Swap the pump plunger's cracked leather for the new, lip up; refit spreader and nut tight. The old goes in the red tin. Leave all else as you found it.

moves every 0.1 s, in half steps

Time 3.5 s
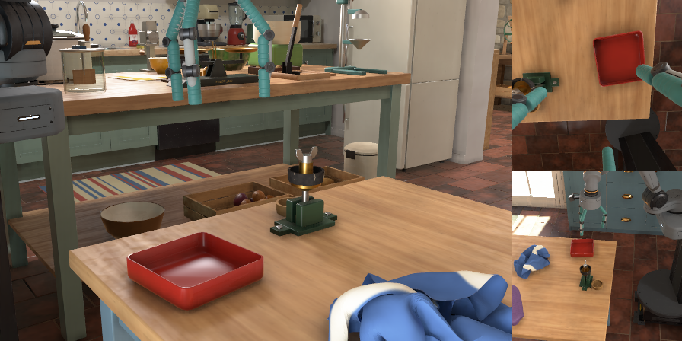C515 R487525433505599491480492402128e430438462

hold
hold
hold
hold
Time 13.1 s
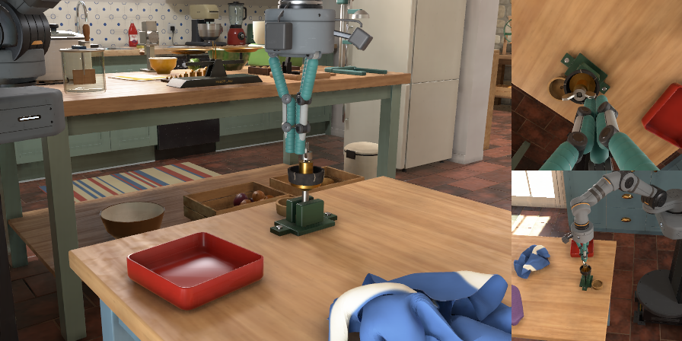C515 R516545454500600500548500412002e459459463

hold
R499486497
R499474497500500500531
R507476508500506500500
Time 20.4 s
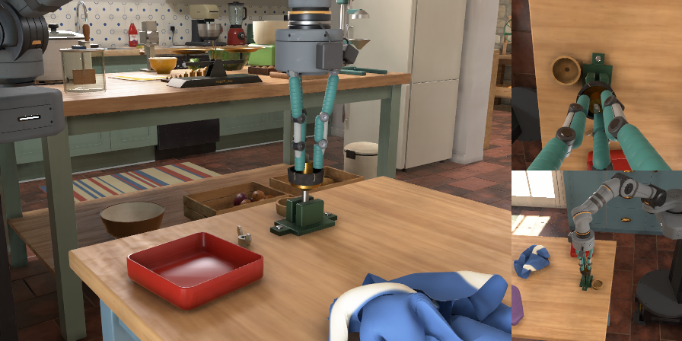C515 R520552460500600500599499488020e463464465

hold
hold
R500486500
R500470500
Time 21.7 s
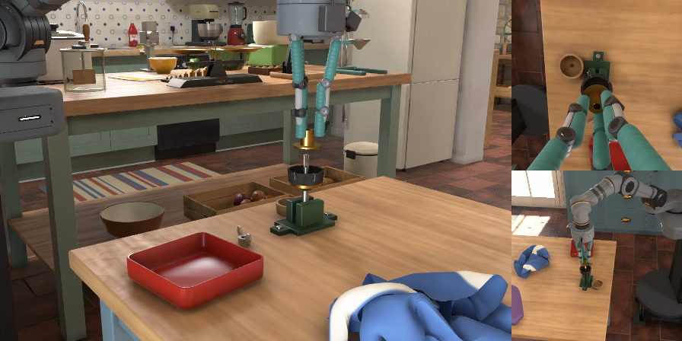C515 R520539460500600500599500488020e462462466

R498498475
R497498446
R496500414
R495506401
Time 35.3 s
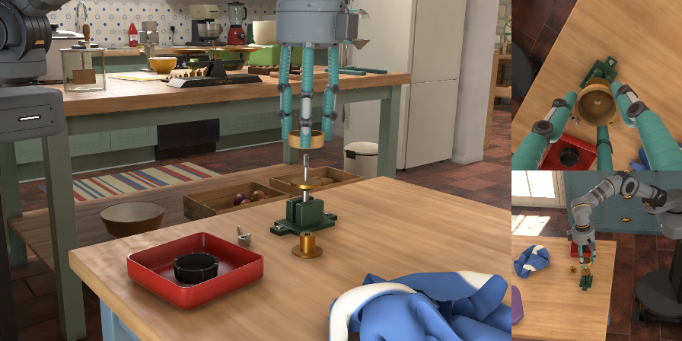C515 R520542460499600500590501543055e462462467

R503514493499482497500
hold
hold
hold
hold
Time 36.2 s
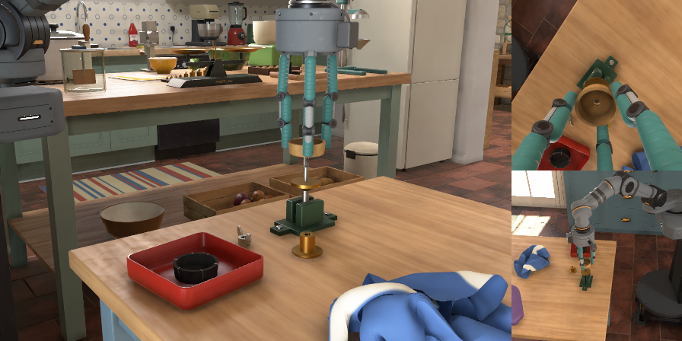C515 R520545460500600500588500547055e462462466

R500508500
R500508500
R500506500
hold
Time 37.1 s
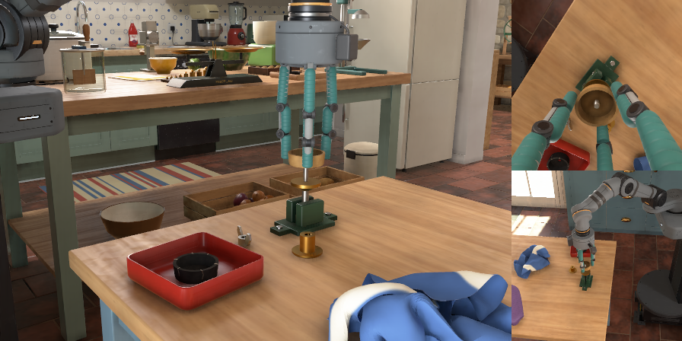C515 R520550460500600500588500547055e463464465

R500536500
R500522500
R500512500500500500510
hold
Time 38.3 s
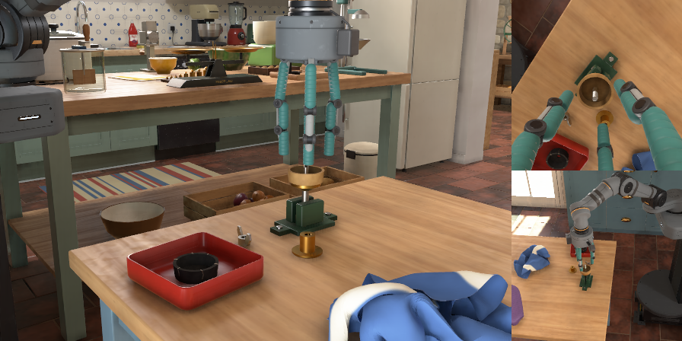C515 R520546456500600500588500547065e462463464

R495466410
R495500396
R495542405
R497570430
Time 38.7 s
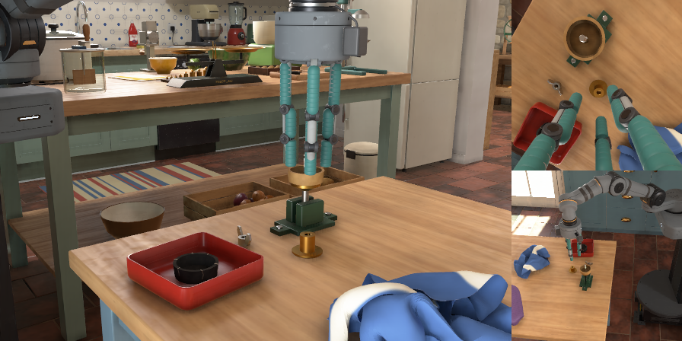C515 R519549436500600500588500548042e462467453

R498580462
R500576485
R499560497
R500540500
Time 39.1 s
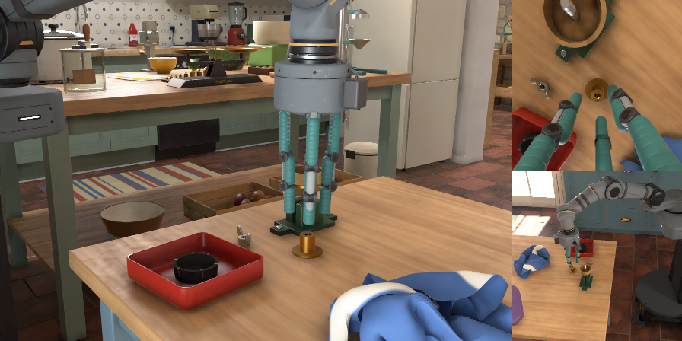C515 R519563433499600500588500548042e464473449

R500518500
R500506500
R502500501
hold
R500502500500500500492
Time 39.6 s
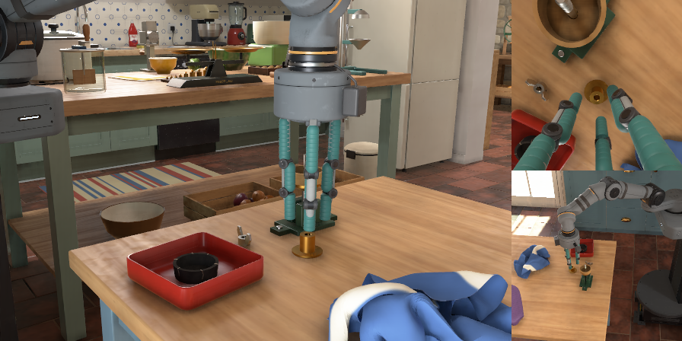C515 R519565433500600500588500548042e465474449

R500516500
R502530501
R502534501
R502528501500502500480
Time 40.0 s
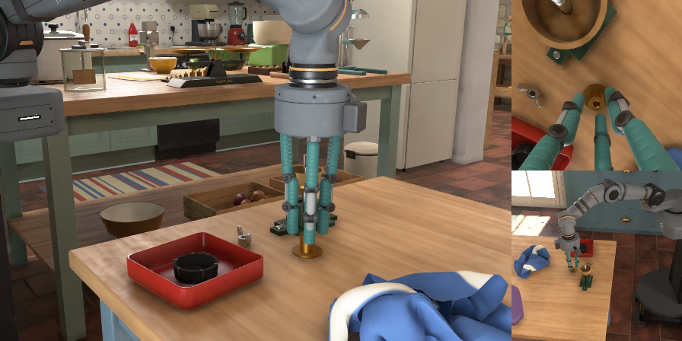C515 R519571433500600500588500548033e466476449

R500514500
hold
hold
R500498500
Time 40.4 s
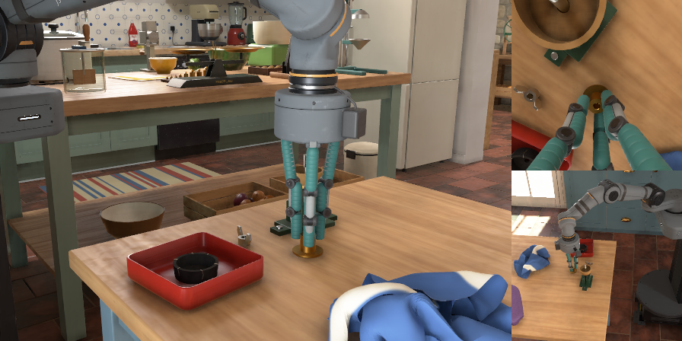C515 R519572433500600500588500547021e466477449

hold
R500498500500498500492
hold
R500500500500500500500
R500496500
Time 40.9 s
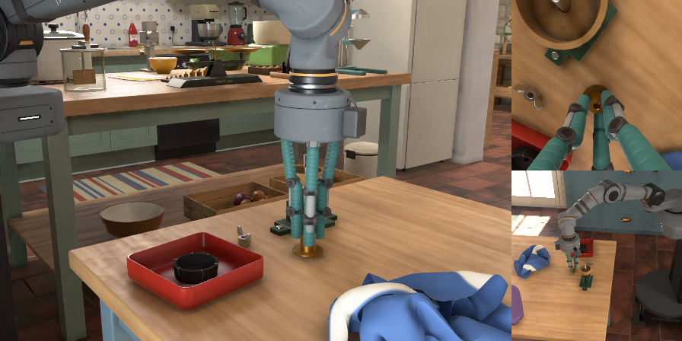C515 R519571433500600500588500548020e466477449

R500480500
R500458500
R500432500
R500412500
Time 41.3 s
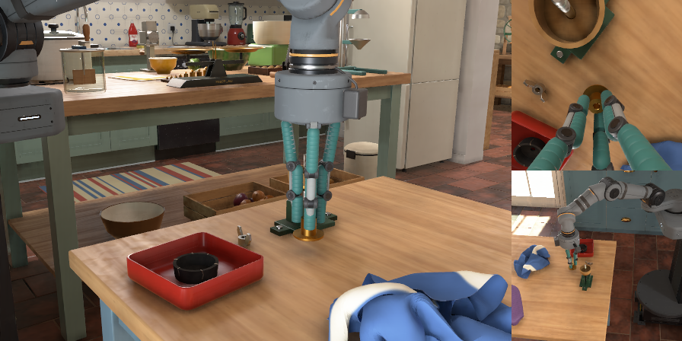C515 R519563433500600500588500547020e465473449

R500402504
R499402511
R500412533
R502428558
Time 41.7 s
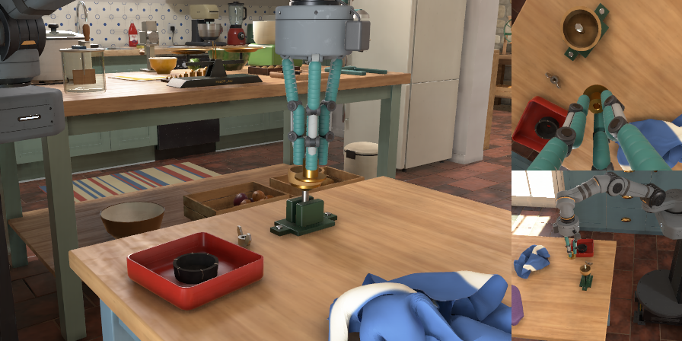C515 R519543436500600500588500547020e462468452

R503456580
R503482589
R502502582
R502508567
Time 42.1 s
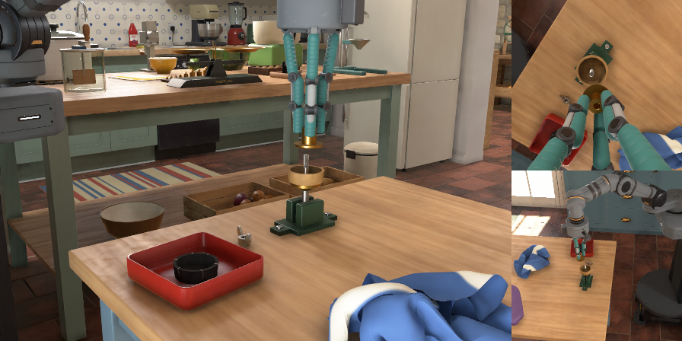C515 R520537453500600500588500547020e462463463

R500514542
R500516524
R499512511
hold
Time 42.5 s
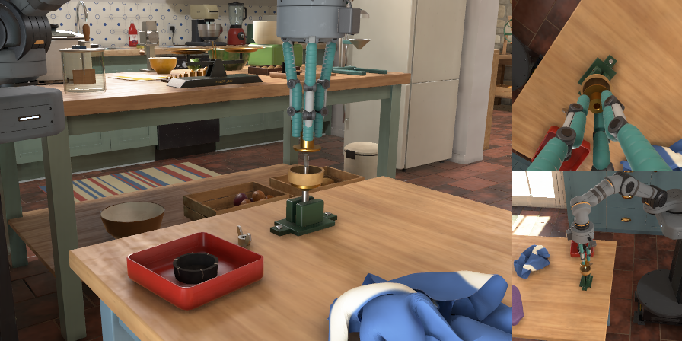C515 R520540460500600500588500547020e462462466

hold
hold
R501502498
R501506498
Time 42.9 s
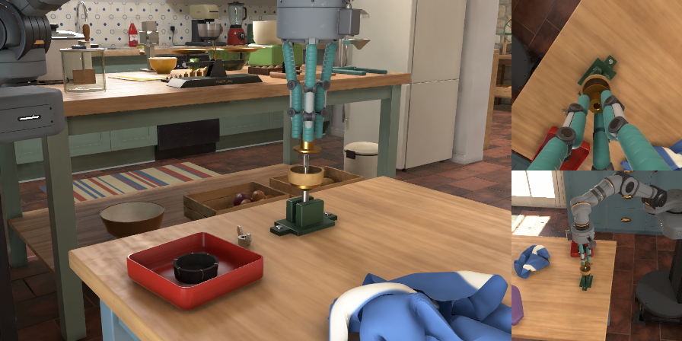C515 R520541460500600500588500547020e462462466

R499508497
R498508499
R499508502
R499510502
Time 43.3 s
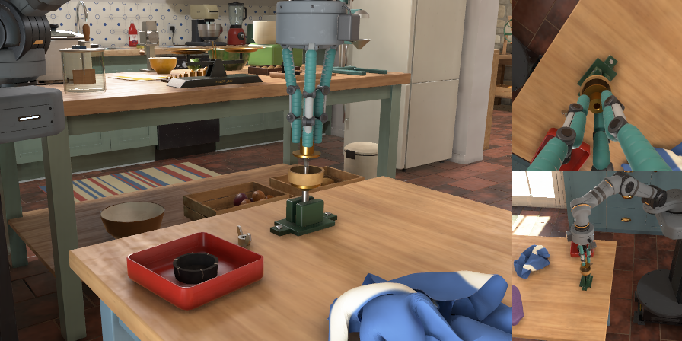C515 R520543460500600500588500547020e462462466

R500508500
hold
hold
hold
R500516500
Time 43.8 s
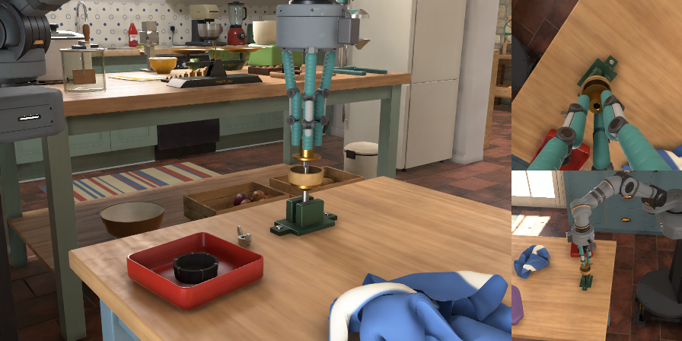C515 R520543460500600500588500547020e462463466

R500534500
R500538500
R500530500
R500520500
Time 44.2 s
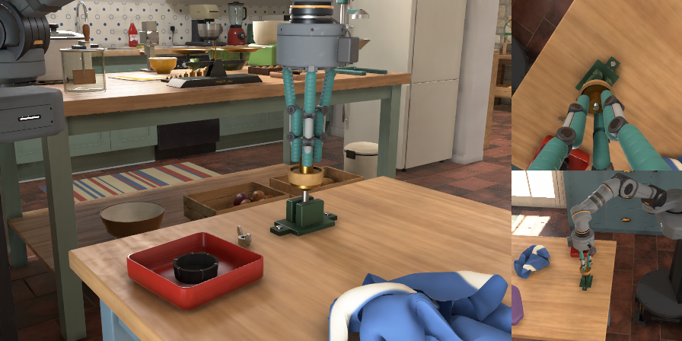C515 R520551460500600500588501547020e463464466

R500510500500500500510
R500504500
hold
hold
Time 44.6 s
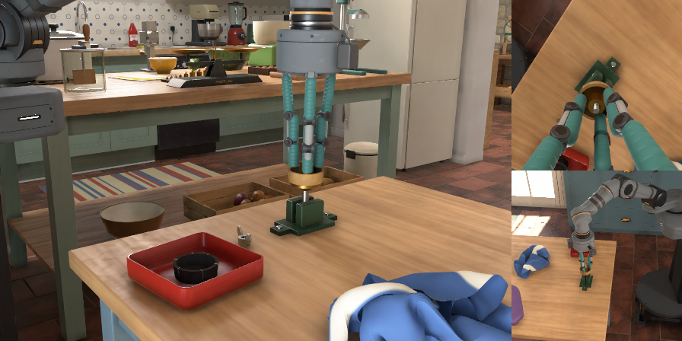C515 R520552460500600500588501547030e464465465

hold
hold
R500488500
R497474497
R489462491
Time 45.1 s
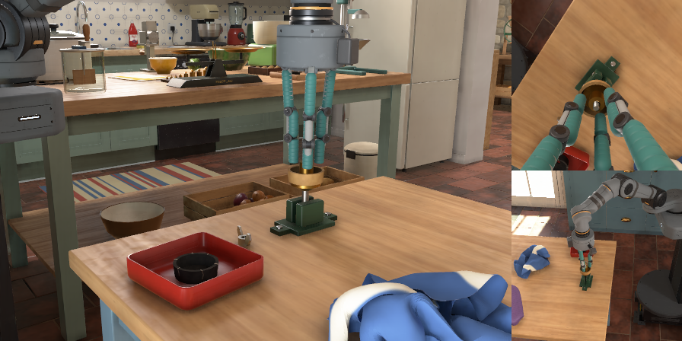C515 R520550460500600500588500547030e463464465

R475458482500498500509
R460468468500484500500
R446482460500470500500
R440492454500464500500
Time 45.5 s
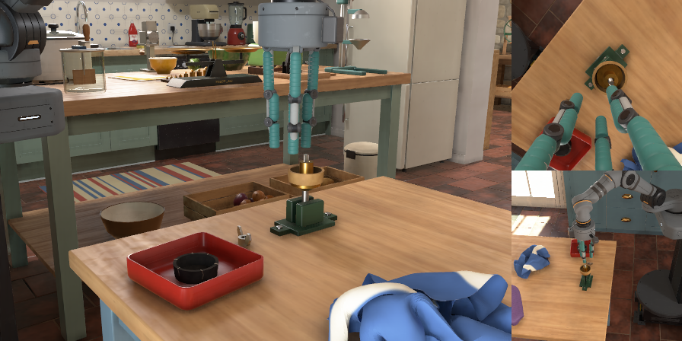C515 R512543453500600499582500557039e455455461

R440500454502464501500
R443516456501464503500
R449532459499464502500
R462548472500462500500
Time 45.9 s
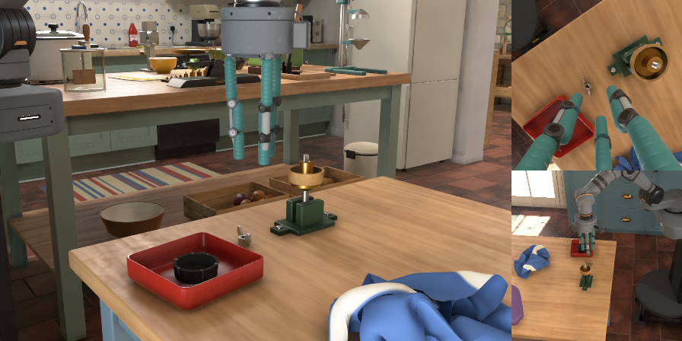C515 R501545445500600500566500575039e446449455

R475560482500462500500
R487564490499464502500
R495558496501464503500
R500548500502464501500
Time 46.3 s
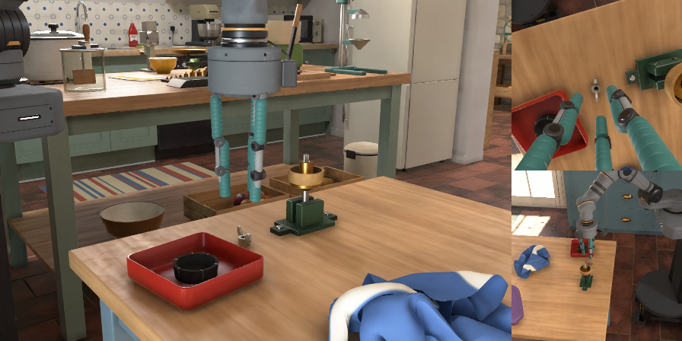C515 R496559441499600500539500592039e449453452

R500538500501464498500
R497528501501464498500
R498520499500466500500
R501510498500480500500
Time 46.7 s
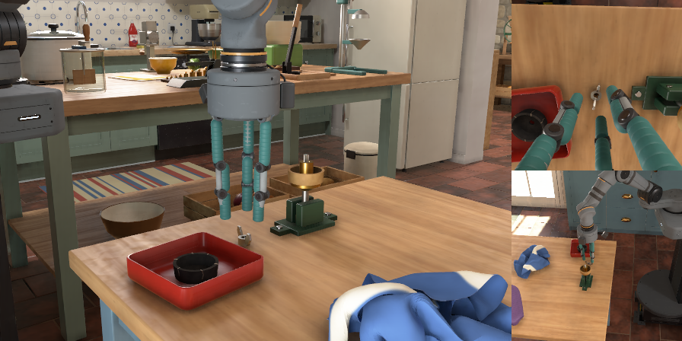C515 R496565441500600500516500599039e451456450

R502502501
hold
R500500500500500500500
R500500500
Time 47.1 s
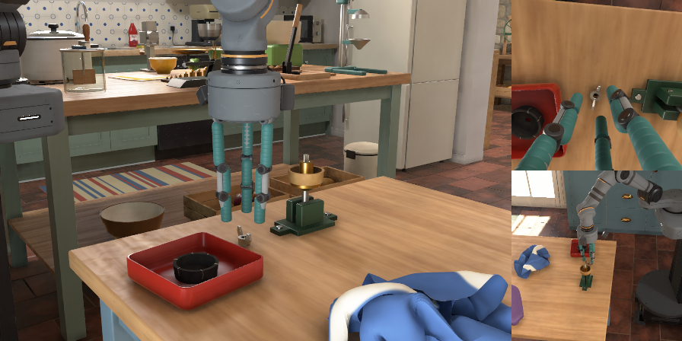C515 R496566441500600500510500600039e451456450

R500504500500500500493
R500520500
R499540497
R499544497
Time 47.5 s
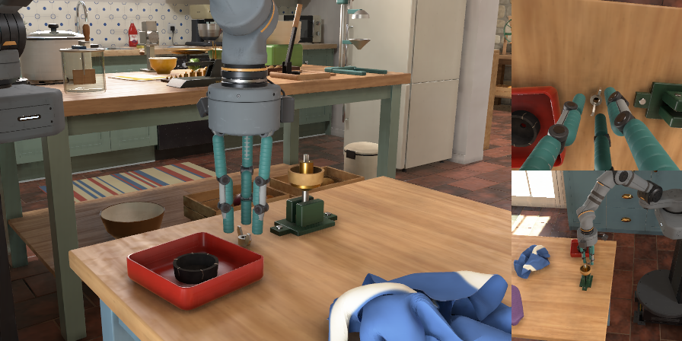C515 R496572441499600500510500599032e453458450

R501536498498500499480
R500518500
hold
R500498500
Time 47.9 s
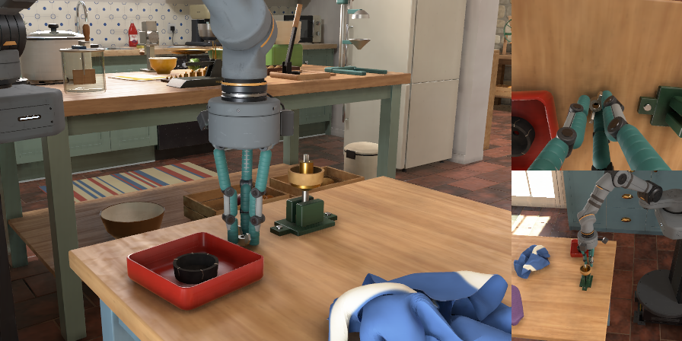C515 R496575441500600499510501600019e455461450

hold
hold
R500478500500500500493
R500454500500500500504
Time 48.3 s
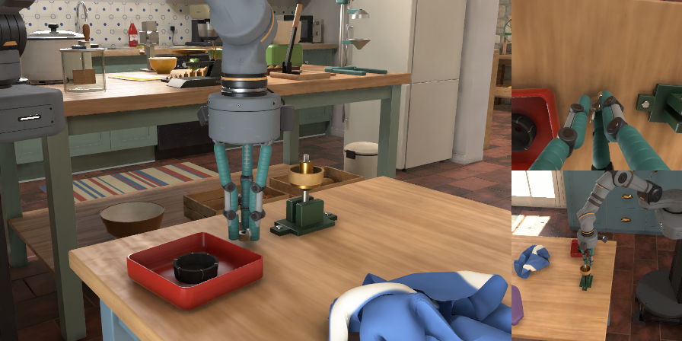C515 R496572441500600499510501600018e454460450

R500428500
R502408501502500501500
R505398504
R512400512
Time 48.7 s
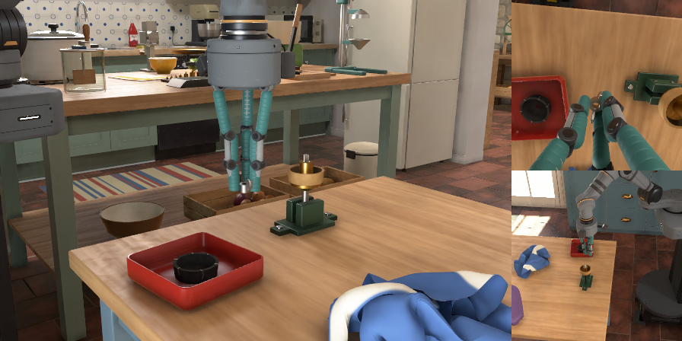C515 R497552441501600500510500600018e447451451

R534414527
R555434543
R571466557
R577492562
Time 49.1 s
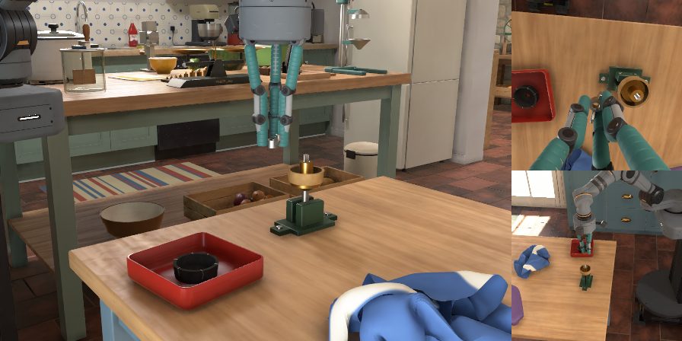C515 R509540451499600500510500599018e451453458

R572506555
R560510546
R539516529
R521518516
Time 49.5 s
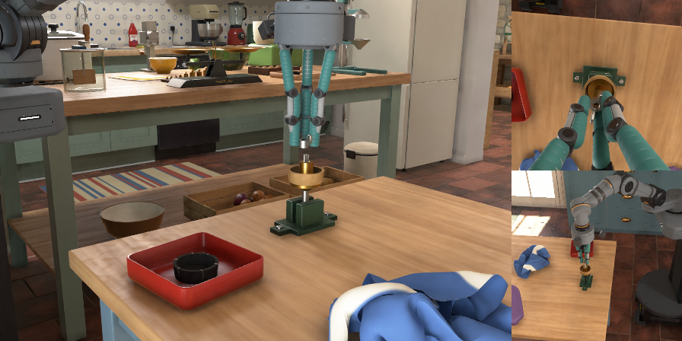C515 R519542459499600500510500599018e462462464

R510512507
hold
hold
hold
R500502500
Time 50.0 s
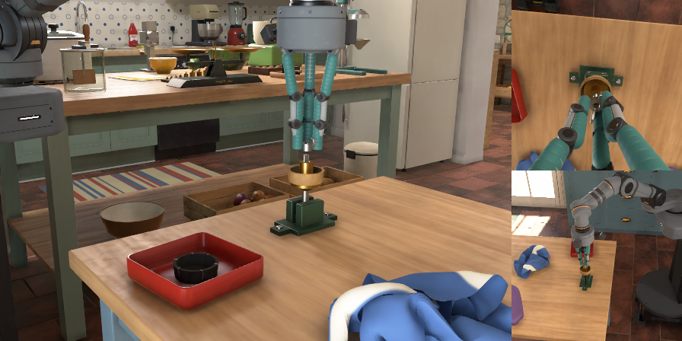C515 R520544460500600500510500599018e462463465

R500506500
R499510502
R499510502
R500508500
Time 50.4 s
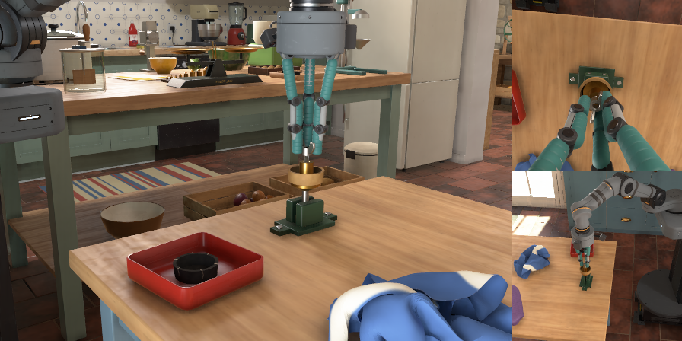C515 R520546460500600500510500599018e462464465

R500508500
R500510500
R500510500
R502508501
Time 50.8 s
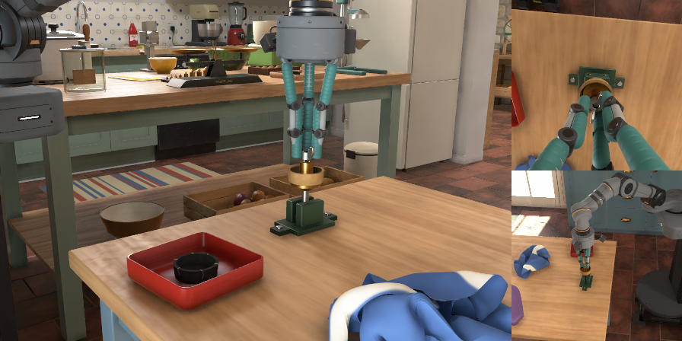C515 R520547460500600500510500599018e463464465

hold
R502502501
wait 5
R500502500500500500510
hold
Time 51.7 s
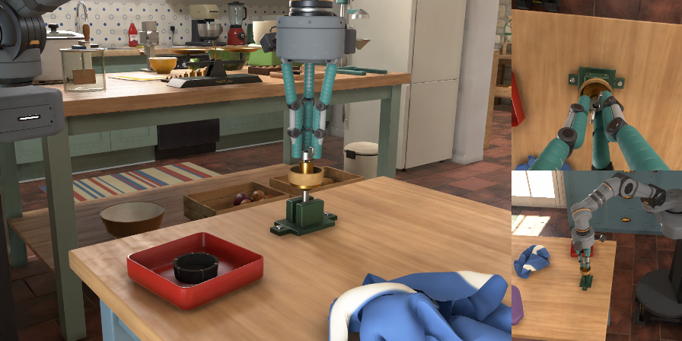C515 R520547460500600500510500599018e463464465

hold
hold
hold
R500490500
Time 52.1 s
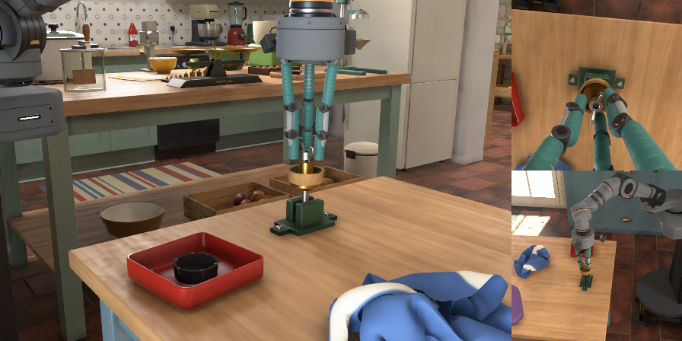C515 R520548460500600500510500599028e463464465

R502480501
R502472501
R500470500500500500472
R508476502
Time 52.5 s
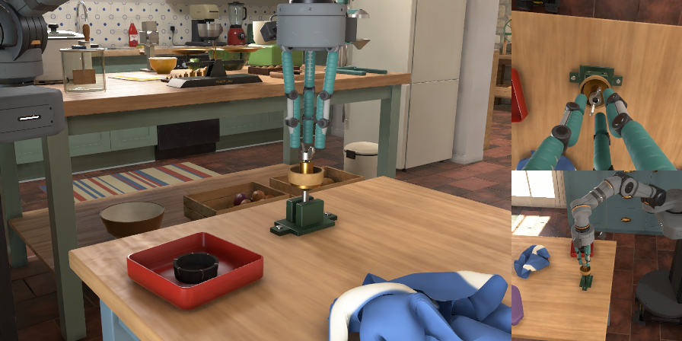C515 R520542460500600500510500599026e462463465

R520488505
R527500508
R528508511
R519516507
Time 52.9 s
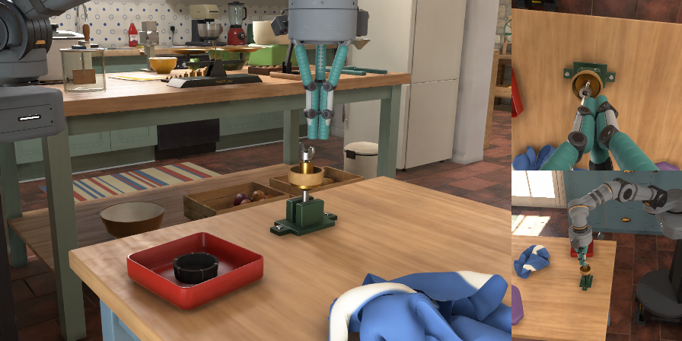C515 R525541461500600500510500599002e467470467

R508526502
R502522490
R501510478
R496502470
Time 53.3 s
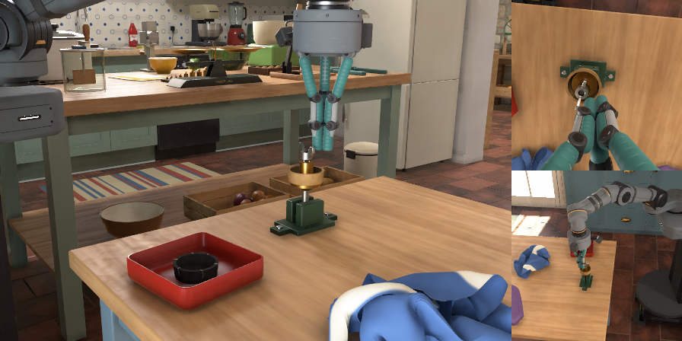C515 R526545460500600500510500599002e468472466

R486500467
R476500471
R464498477
R458498491
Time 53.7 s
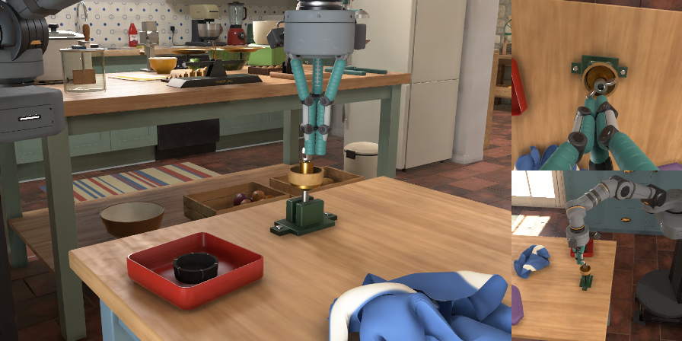C515 R522545454500600499510501599002e464466462

R454498509
R459500532
R473500549
R498500556
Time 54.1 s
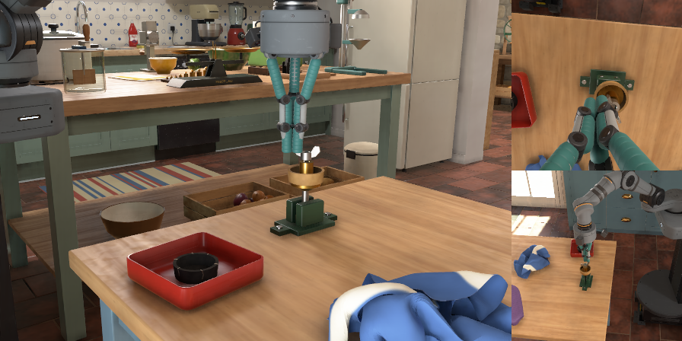C515 R514545457500600500510500599002e457458463

R524500553
R546502534
R557502511
R553502480
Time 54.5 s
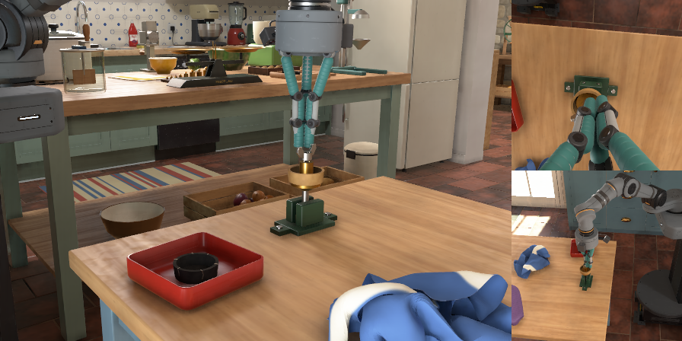C515 R521545466499600500510500599002e464465469

R540502457
R517500444
R489500442
R465500453
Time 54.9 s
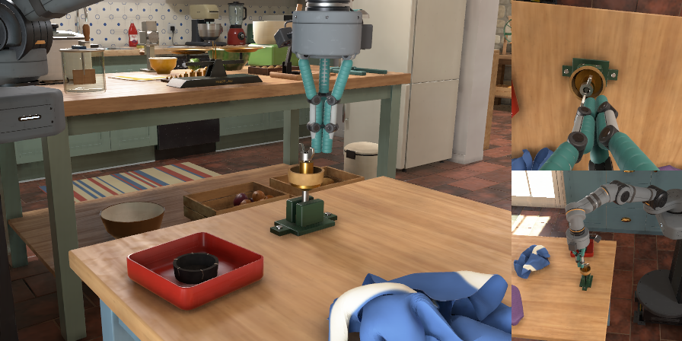C515 R525546456499600500510500599002e467470464

R447498478
R443498504
R453498535
R476500553
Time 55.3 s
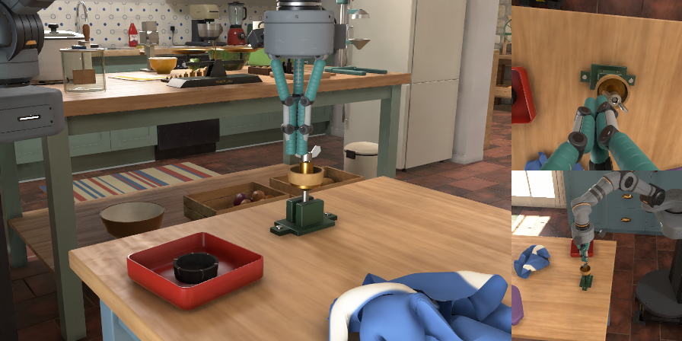C515 R516546455500600500510500599002e458458463

R502500558
R526502549
R547502531
R557502506
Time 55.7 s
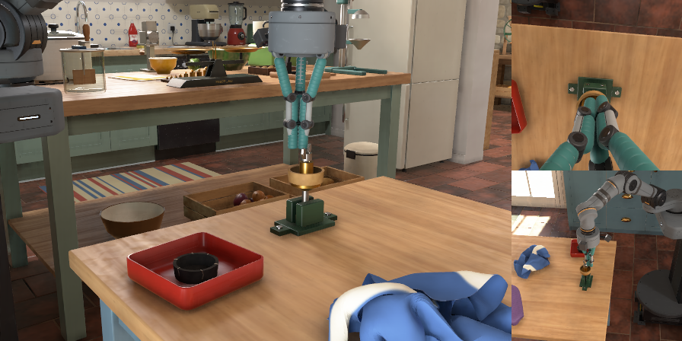C515 R518546466499600499511501599002e462462469

R557502478
R534500454
R509500442
R485500442
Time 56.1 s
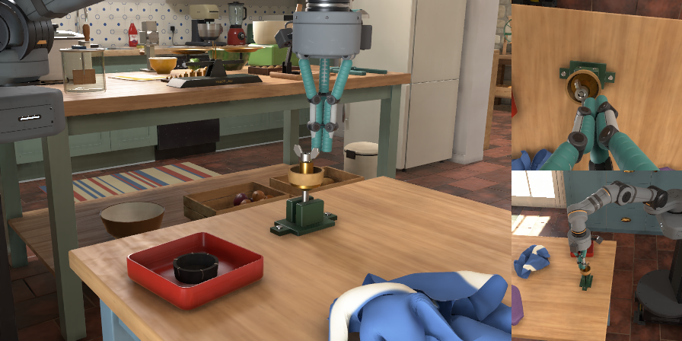C515 R526546461499600500510500600002e468471466

R460500453
R447500480
R443498509
R454500538
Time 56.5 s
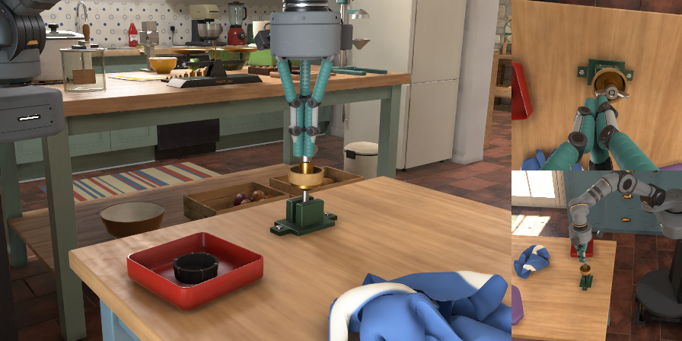C515 R519546453502600500510500599002e459460462

R475500554
R505502555
R530500549
R547502528
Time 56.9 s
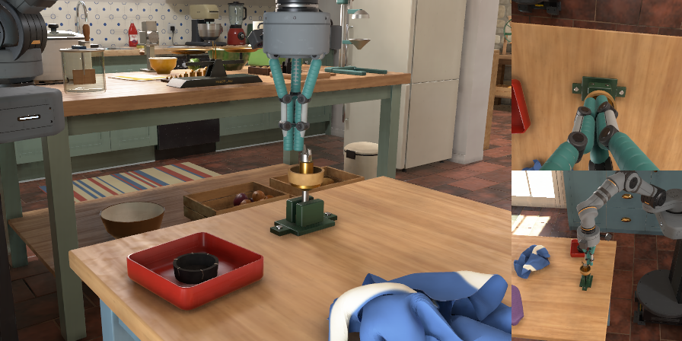C515 R515546463500600499510501599002e460459468

R559502501
R552502473
R533502452
R508502444
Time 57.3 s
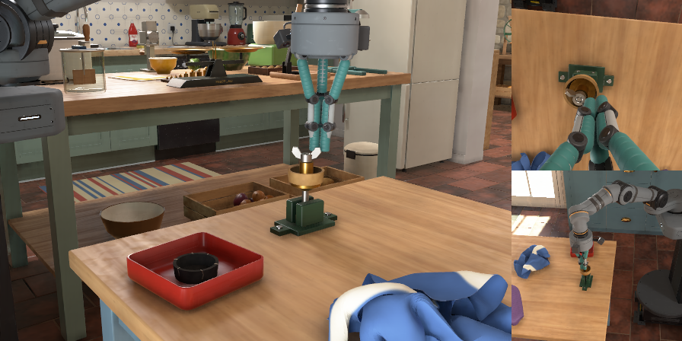C515 R526546462499600500510500600002e468471467

R480500442
R458498457
R443498480
R445498514
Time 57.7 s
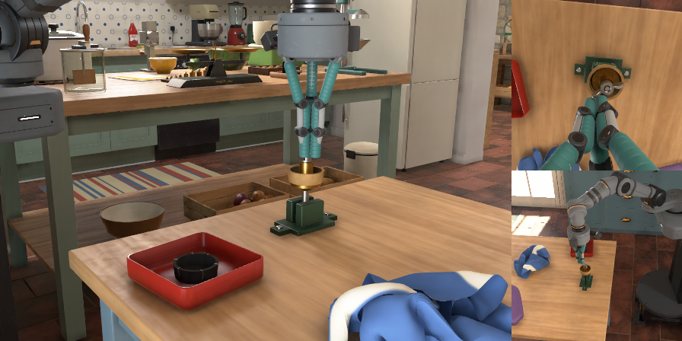C515 R519546453501600500510500599002e461462462

R456500539
R479500554
R506500558
R533502544
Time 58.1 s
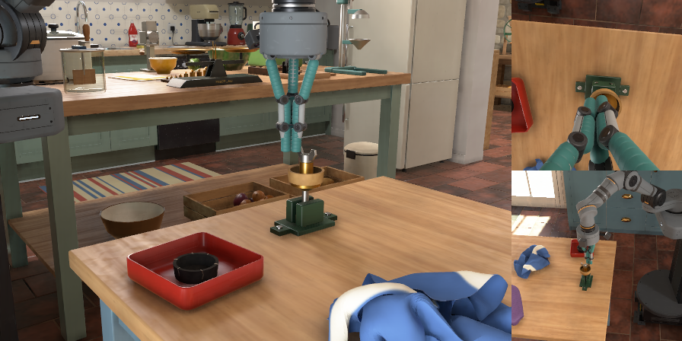C515 R515546463500600500510500599002e458458467

R551502523
R554502503
R545502479
R529502471
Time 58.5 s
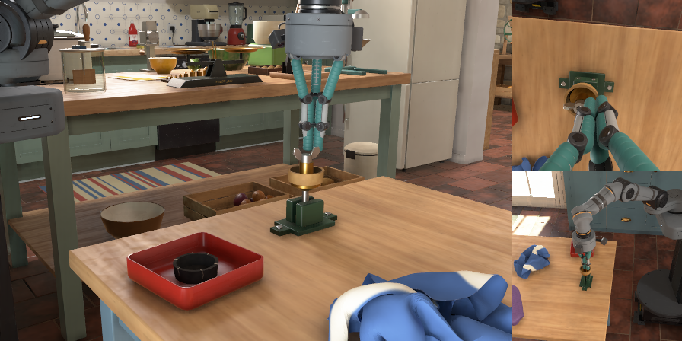C515 R523546465498600500510500599002e467469469

R518500475
R508500477
R503500475
R499500478
